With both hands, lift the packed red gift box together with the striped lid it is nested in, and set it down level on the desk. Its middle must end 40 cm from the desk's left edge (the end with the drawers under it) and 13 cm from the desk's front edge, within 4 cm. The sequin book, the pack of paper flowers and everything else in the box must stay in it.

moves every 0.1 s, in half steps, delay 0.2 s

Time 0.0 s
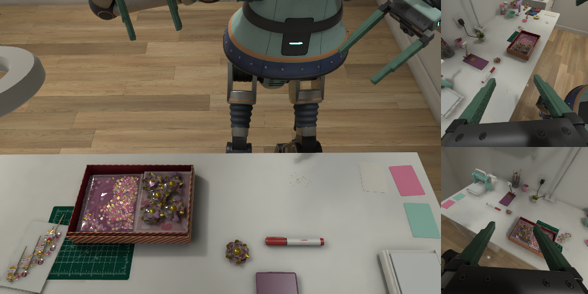C556 R468588379529556422408494462080e419614451 L563601368429561465451491587080e656616395

hold
R493512495 L490508494503498496500
R484530486499502498500 L473522483506496490500
R472548476497504495500 L454536472508494485500
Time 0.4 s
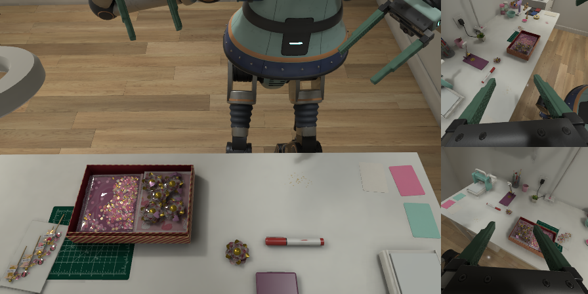C556 R468588379529556422408494462080e419614451 L563601367429561465450491586080e656616395

R462560470497504495500 L442548467510492481500
R455570467499506494500 L432556466512492480500
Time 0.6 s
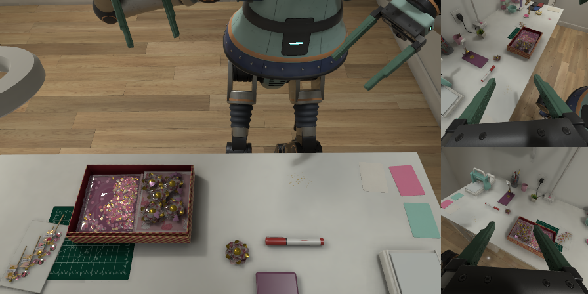C556 R466593377529555422407495462080e420618452 L559605365433566466448491585080e653615391

R449576464500508496500 L426562467510492481500
R445578461503510496500 L422566469509494482500
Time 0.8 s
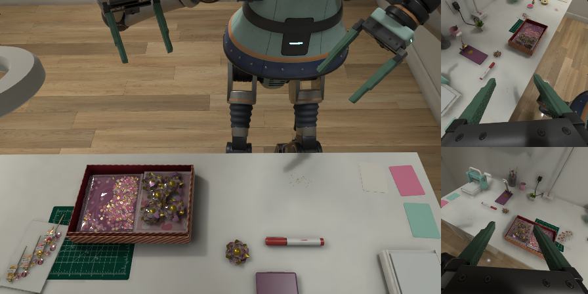C556 R461600373529554421407497464080e423626454 L552610361439572467445492583080e646613386

R445578459504510498460e523528526 L422566471506494486500
R443576460506510499460 L420568477503494489500
